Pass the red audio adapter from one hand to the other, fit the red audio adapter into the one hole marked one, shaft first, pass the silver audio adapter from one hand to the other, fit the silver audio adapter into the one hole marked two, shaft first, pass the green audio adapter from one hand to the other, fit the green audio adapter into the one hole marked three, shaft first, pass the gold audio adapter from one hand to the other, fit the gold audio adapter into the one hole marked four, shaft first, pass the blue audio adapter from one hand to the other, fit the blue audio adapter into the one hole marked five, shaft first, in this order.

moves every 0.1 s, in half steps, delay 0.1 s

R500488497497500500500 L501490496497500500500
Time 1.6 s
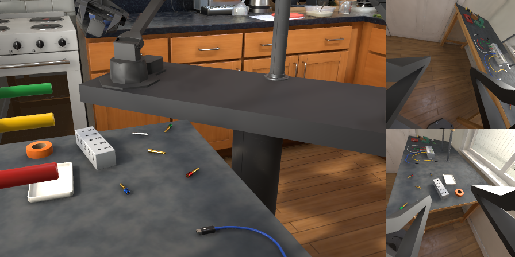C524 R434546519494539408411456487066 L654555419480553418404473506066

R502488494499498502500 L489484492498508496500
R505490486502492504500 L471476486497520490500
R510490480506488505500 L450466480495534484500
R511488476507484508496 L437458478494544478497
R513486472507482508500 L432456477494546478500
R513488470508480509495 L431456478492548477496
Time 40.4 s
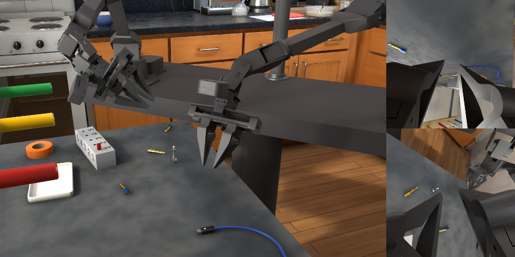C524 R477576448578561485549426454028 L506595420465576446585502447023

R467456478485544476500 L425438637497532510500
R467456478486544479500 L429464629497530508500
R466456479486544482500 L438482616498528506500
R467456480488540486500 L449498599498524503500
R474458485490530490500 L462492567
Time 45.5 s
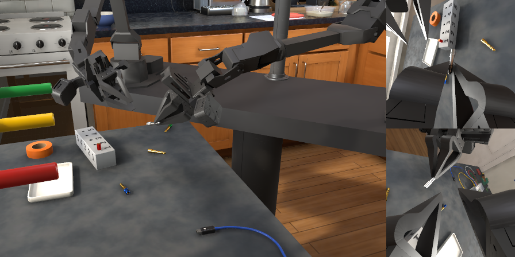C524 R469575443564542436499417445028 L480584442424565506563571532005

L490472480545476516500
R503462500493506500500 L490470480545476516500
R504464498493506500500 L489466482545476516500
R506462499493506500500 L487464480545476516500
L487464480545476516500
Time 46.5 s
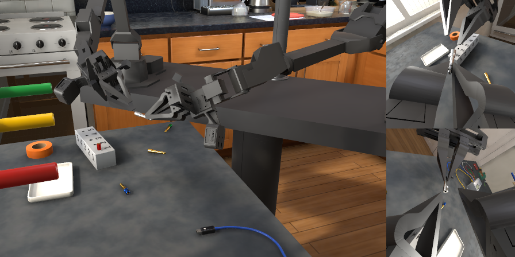C524 R469575443558542430494417445028 L476580438412545516537543582005

hold
hold
R510482493492502497500
R517500488494506495500
R523504480492506494500
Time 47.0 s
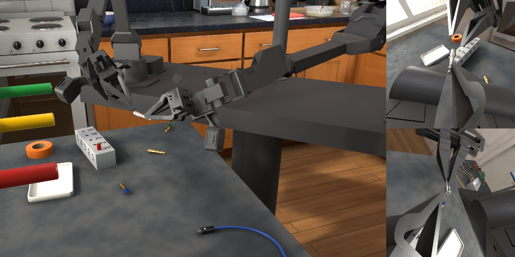C524 R469575442557541429493416446028 L476579437411543516534539585005

R524504478
R520494480495504496500
R513482480
R509476482
hold
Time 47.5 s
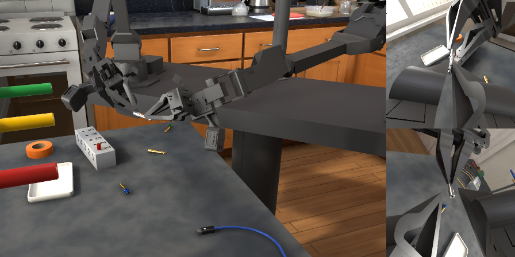C524 R472578440556540427489416446028 L476579437411543516534539585005

hold
R506476489493498500473
hold
hold
hold
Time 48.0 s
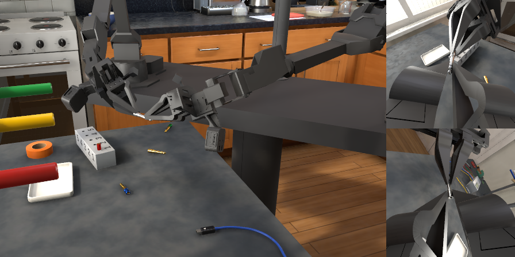C524 R472578439556539427489416446008 L476580437411543516534539585005

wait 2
L496460495497500508515
L496450499496500509500
L496448499
R500472493 L500446497
R485466504 L518434493497500510500
R465458514492498504500 L539420492
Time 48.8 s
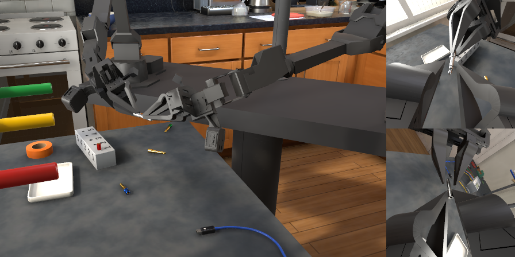C524 R472579439556539427489416446008 L476580437411543516534540585020

R451452516490494513500 L561412498499502504500
R447446510488488523500 L578418509502504497500
R457452508488482533500 L590442537506508485500
R469458504488476539500 L595464566510514477500
R474458501489474542500 L598476586510516473500
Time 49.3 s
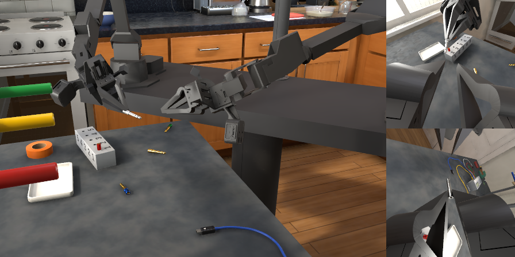C524 R465578443556545431501416446008 L487577440414547520539536585020

R474456501488474543500 L599482594510516470503
R474458501488476546500 L601484598508518469500
R476458499488476546500 L603486597507518470500
R477458500488476546500 L603488592506518469500
R477458498488478546500 L600492587504516471500
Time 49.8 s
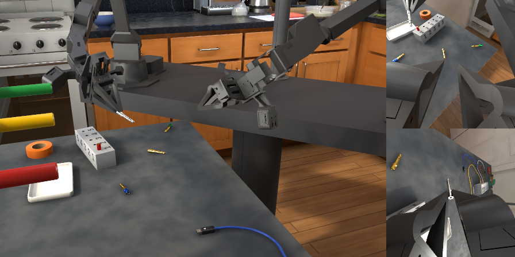C524 R461580445553561441535421450008 L508582456431565533554516582023

R478458499488478546500 L587490577502516474500
R480456497490478547500 L571486566501514478500
R481456496490478547500 L545480544
R481454496490478547500
R478454496490480547500
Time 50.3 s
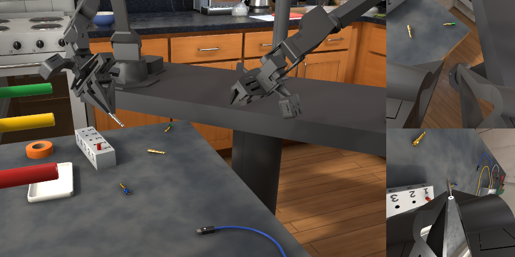C524 R456581447540576448564437457008 L525586470450576541564501577023

R478454496490480547500
R478454496490480547500
R480454497490480547500
R481454496490480547500
R479456494490480547500
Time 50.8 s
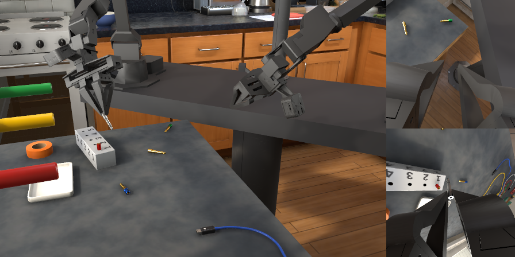C524 R451582449521586454586461467008 L526586470451577541564500577023

R480462497490480547500
R479470502492480547500
R483484502496482542500
R486504502498484536500
R492516501498488526500
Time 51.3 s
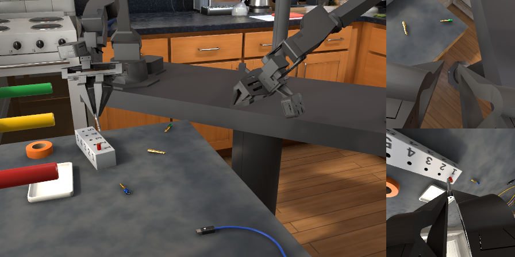C524 R446583451500590456597491480008 L526586470451577541564500577023

R496526499
R498520499
hold
R502496497
hold
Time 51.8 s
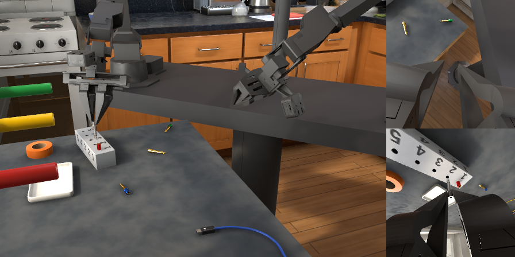C524 R445588451492589456599502485008 L526586470451577541564500577023

hold
R499494494
R496500492496500499500
R494504491494500498500
R493504490
R492506491
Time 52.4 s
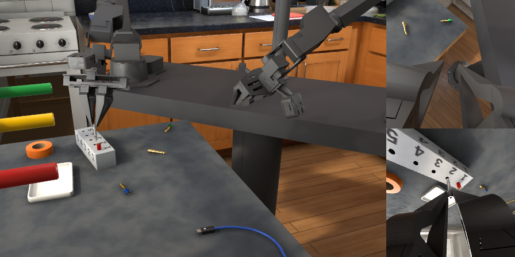C524 R445590451492589456599501485008 L526586470451577541564500577023

R492508494496502499500
R494508495
R495510496
R497510498
R497512498
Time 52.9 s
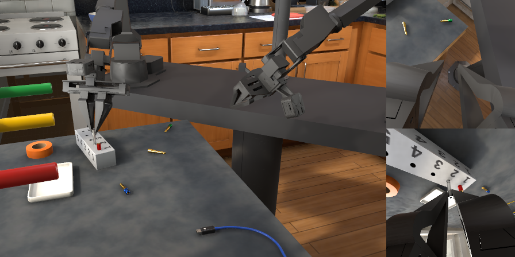C524 R444593450492589455599501485008 L526586470451577541564500577023

R498514499
R500516497
R500516497
R500518500
R500518500
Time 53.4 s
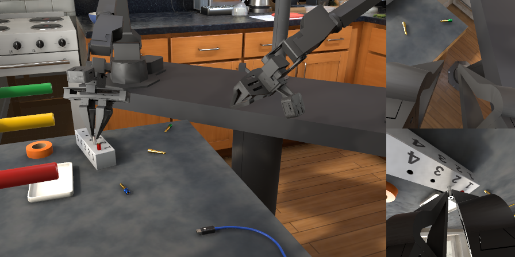C524 R444597450492589454599501484008 L526586470451577541564500577023

R500516500
R502514501
hold
hold
R501492496498500499512
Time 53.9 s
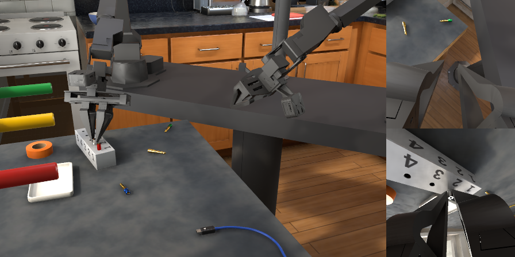C524 R444599450492588453599500484008 L526586470451577541564500577023

R503476490494500498500
R501468488493500500500
R501464488
R504446495
R509424502
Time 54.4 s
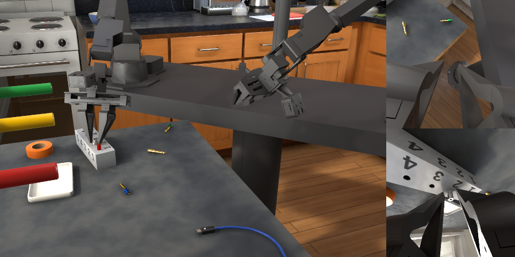C524 R444600450492588454599500484020 L527586471451577541564500577023

R516410515493502500500
R530412530494504498500
R550438553498508496500
R568462569501510496500
R583480582502510497500
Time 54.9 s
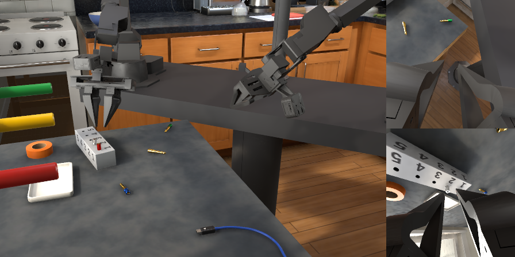C524 R448591456491589455598499480020 L527586471451577541564500577023

R591490588501510498503
R592494591501508498500
R589498591500506500500
R589498591500504500500
R589500589497502500500
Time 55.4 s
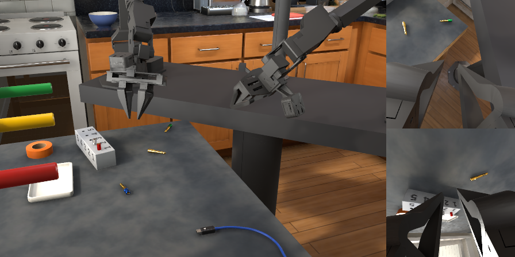C524 R466594475489591460596499472023 L527586471451577541564500577023

R590500590
R588502586
R578500576493498500500
R563496562
R541490538
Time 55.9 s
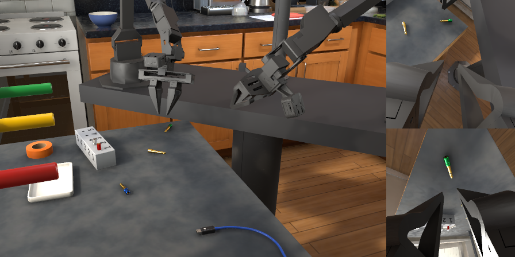C524 R482598492488591461596500470023 L527586471451577541564500577023

hold
hold
hold
R499508494497500498500
R495532494498500499500
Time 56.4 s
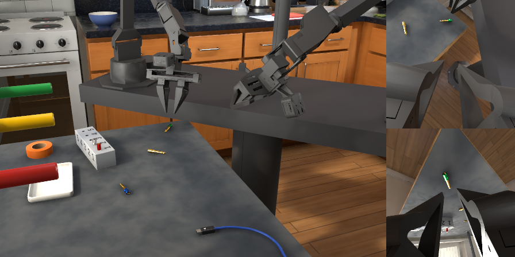C524 R486599496488591460596500471023 L527586471451577541564500577023

R492550491500500500500
R489556492
R492546491
R493534492
R495522494
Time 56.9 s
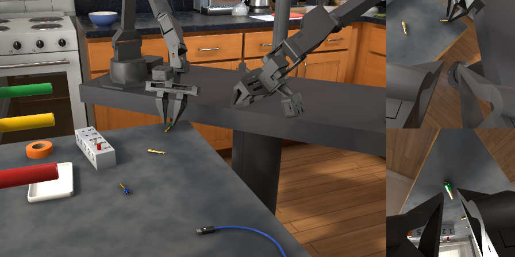C524 R485608495488591461596501471023 L527586471451577541564500577023

R496514495
hold
R496508495500500500476
hold
R506488492497500498503 L493478500
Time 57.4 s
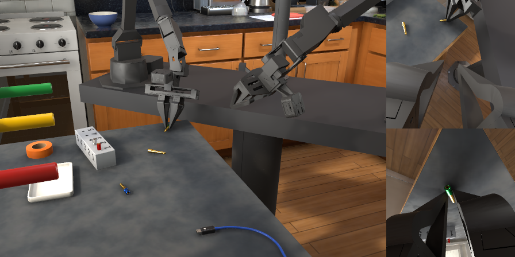C524 R484610495487591460596501471008 L527586471451577541564500577023

hold
hold
L494478498499500504500
hold
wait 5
R505486494497500498508
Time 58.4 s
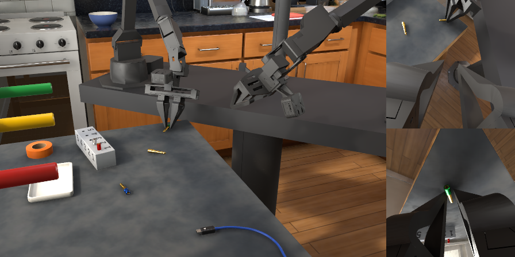C524 R484610495487591460596501471013 L527586471451577541565500576023

R509478492494500498500
R510468490492500497500
R512466491
R514464491
R515448496
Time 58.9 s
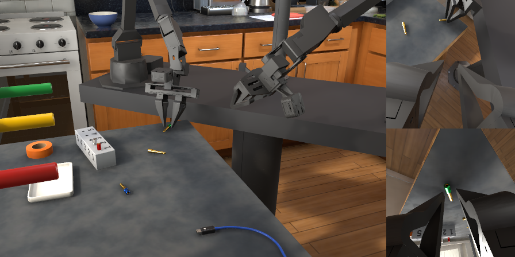C524 R484609495487590459596501471021 L527586471451577541565500576023

R517426500494498495500
R520406500492498494500
R521404498
R521422496
R518444493
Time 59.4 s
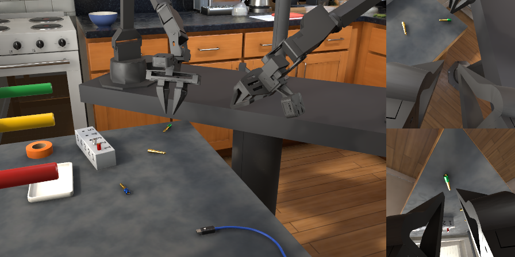C524 R485599497487590459596500471021 L527586471451577541565500576023

hold
hold
R505490486494502498500
R498508486496504499500
R493526482496506499500
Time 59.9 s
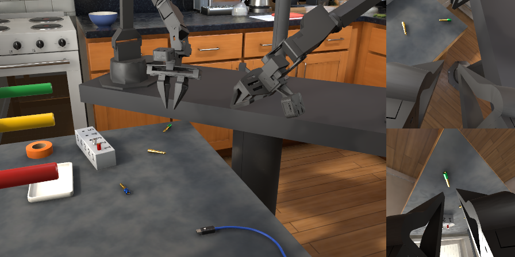C524 R486596497487590459595500470021 L527586471451577541565500576023

R492538481498506499500
R491540478498506499500
R492536477498506499500
R494528481
R496520485
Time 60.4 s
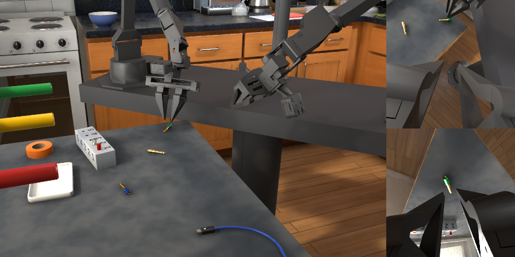C524 R484605495485590460594501466021 L527586471451577541565500576023

R498512489
R500508493
R498504496
hold
hold
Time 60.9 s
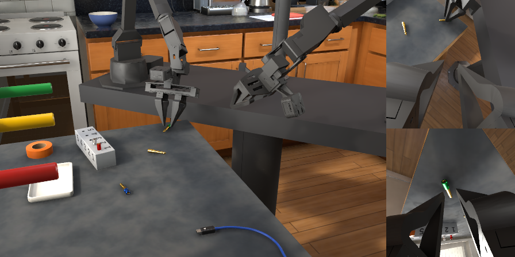C524 R484608494485590459594500466021 L527586471451577541565500576023

R497498498500502500480
hold
hold
R500498497
hold
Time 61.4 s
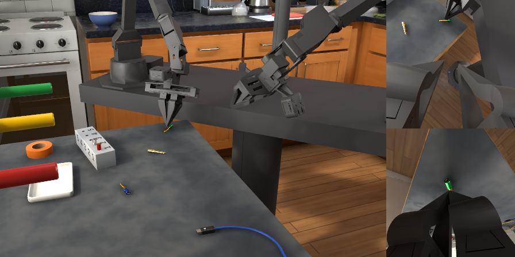C524 R484608494485590459594500466000 L527586471451577541565500576023

hold
hold
hold
R506482492497500498520
R510468490492500497500
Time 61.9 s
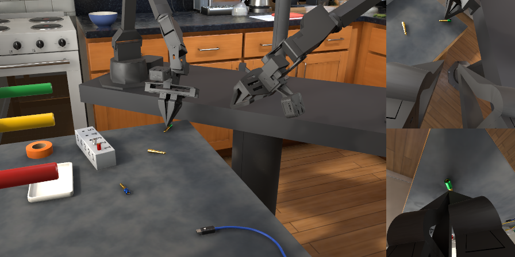C524 R484608494485590459594500465000 L527586471451577541565500576023

R511466488
R514462488
R519442492492498494500
R522420494490498493500
R524404498
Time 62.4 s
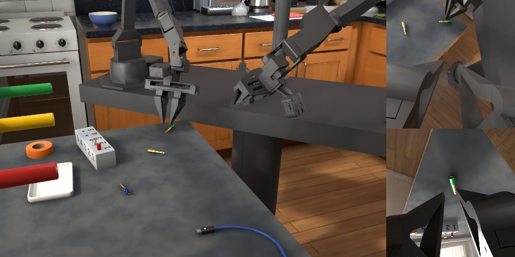C524 R484605494485590459594500465020 L527586471451577541565500576023

R524402501
R520422500
hold
hold
hold
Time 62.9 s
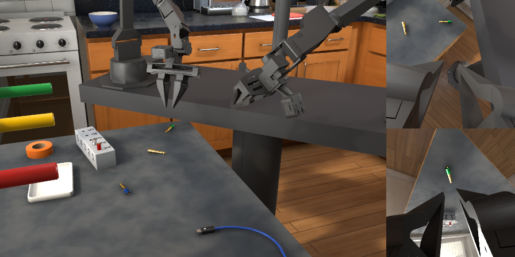C524 R485595496485589458594499465020 L527586471451577541565500576023

R506492492497492498504
R502508494502488501500
R499512494502488501500
R494512498
hold
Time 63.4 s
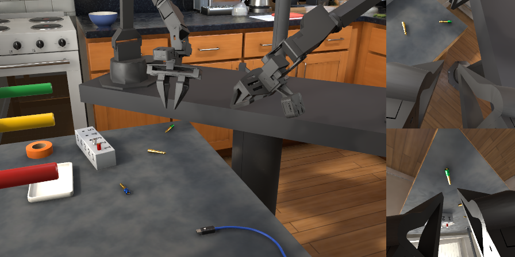C524 R486596496487590458596500470024 L527586471451577541565500576023

R497498498500498500500
hold
hold
R501498488497504498500
R503502480495508496500
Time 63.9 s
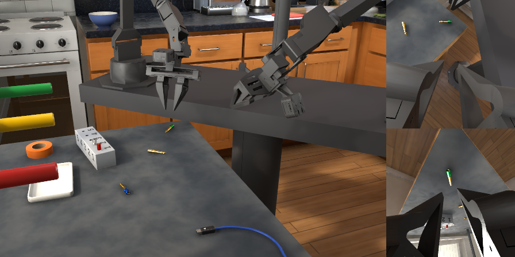C524 R485597496487590459596501471024 L527586471451577541565500576023

R504516475495512496500
R504526471495512496500
R503532472495510496500
R504530475497508498500
R504524478497506498500
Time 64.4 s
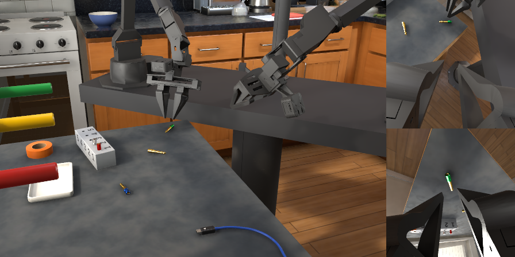C524 R485603494485590460594500465024 L527586471451577541565500576023

R505516484
R502510487497502498500
R502506491
R500502493
hold
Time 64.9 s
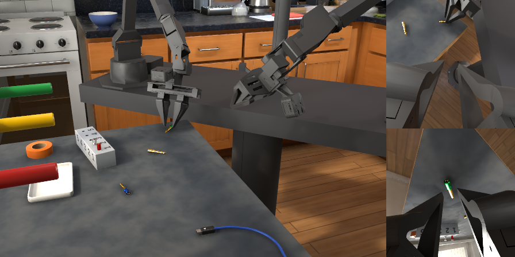C524 R485608493484590460593500463024 L527586471451577541565500576023

hold
R498496496500502500476
hold
hold
hold
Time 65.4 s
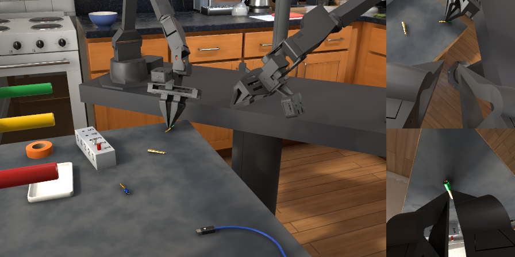C524 R485608493484590460593500463002 L527586471451577541565500576023

hold
hold
hold
hold
R502482494497500498520
R506470489494500498500
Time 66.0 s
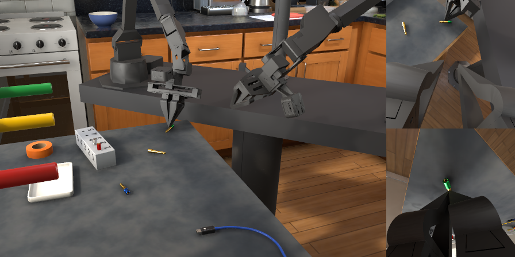C524 R485608493484590460593500463000 L527586471451577541565500576023

R507466490
R508462489492500497500
R516442492491500496500
R522420494489498494500
R526404499
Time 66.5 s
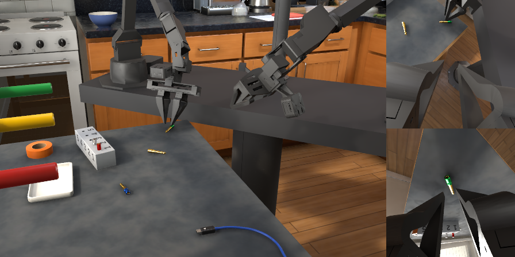C524 R485605493483590460592500461020 L527586471451577541565500576023

R524404501
R518424499
hold
hold
R513470490
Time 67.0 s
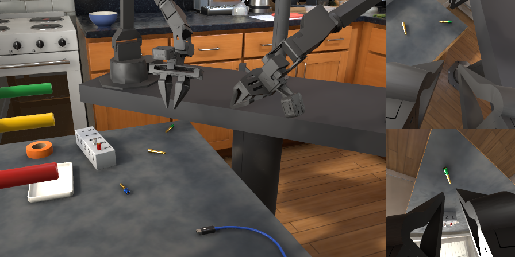C524 R486595495483590459592500462020 L527586471451577541565500576023

R513472490494498495503
R505482494495494496500
R497494498498490499500
R493504500501486498500
R489508502503484500500
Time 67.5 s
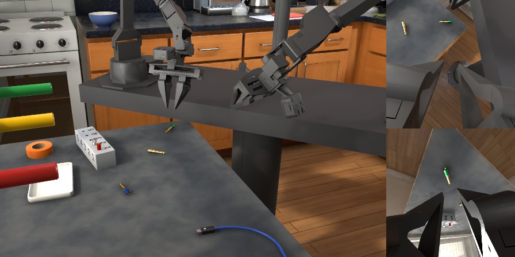C524 R486596496485590459594500465023 L527586471451577541565500576023

R491504498
hold
R500494497
hold
R501494496
R501502488497504498500
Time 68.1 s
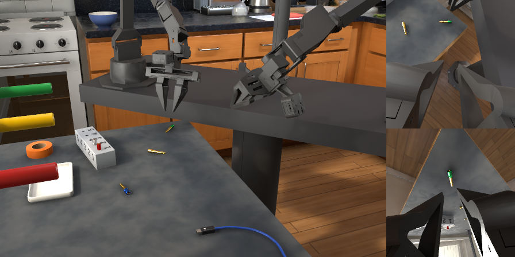C524 R485598496487591460596501471023 L527586471451577541565500576023

R503514480495510496500
R504530475495514496500
R503538472495514496500
R505534474
R504528478497506498500
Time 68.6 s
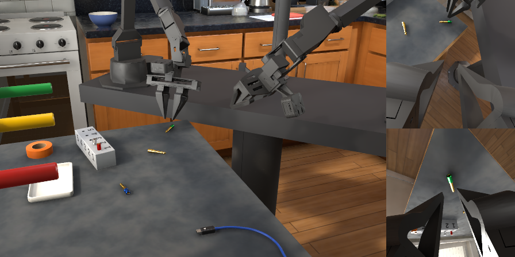C524 R485604495484591461593501464023 L527586471451577541565500576023

R502518484
R501512488498502499500
R502504491
hold
hold
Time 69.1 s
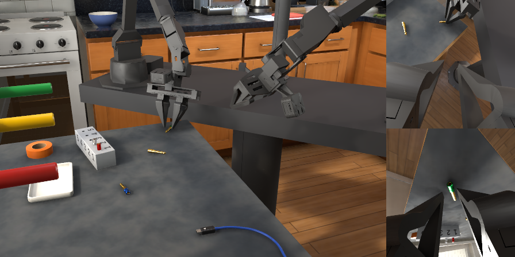C524 R484609494483591462593501463023 L527586471451577541565500576023

R502492491496500499477
hold
hold
hold
hold
hold
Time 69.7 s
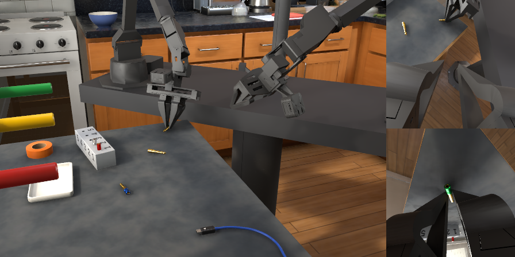C524 R484609494483590461593501463008 L527586471451577541565500576023

R509456492495500496500
R514422488492496497500
R514408478495490496500
R517416468498482496500
R515450464505474496500
R510478457510468497500
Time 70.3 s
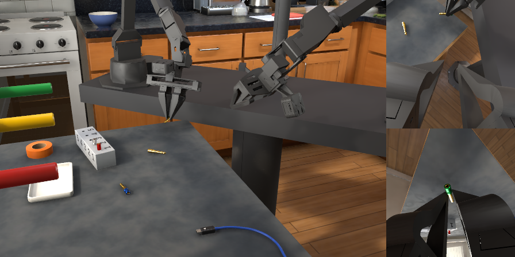C524 R485602493484591461595503469008 L527586471451577541565500576023

R513488452510462497500
R514494451510460497500
R517490450506458495500
R517488450505458494500
R516486449503456492500
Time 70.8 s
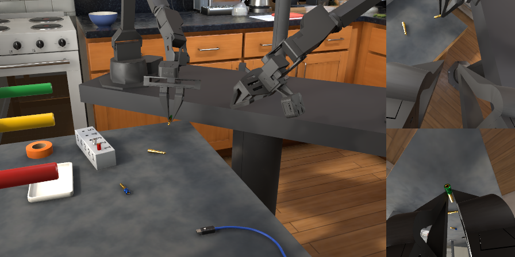C524 R487601487493594468600506497008 L527586471451577541565500576023

R516486449502456491500
R517486450499456492500
R517484450497458490500
R517484450494456491500
R516484449493456490500
